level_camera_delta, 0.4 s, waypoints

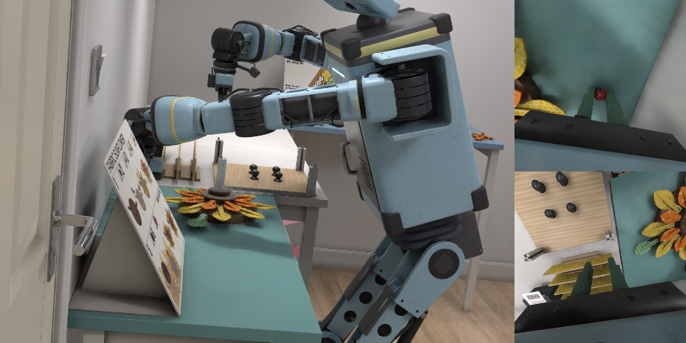R -62 385 2326, 0 100 0, 7 0 -100, 28. L -235 572 1976, 0 100 0, -100 0 -1, 21. Base. Camera 587, 2 22 97, 99 -11 0

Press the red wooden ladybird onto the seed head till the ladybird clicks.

R500500500 L501461501500500500488 B500500500
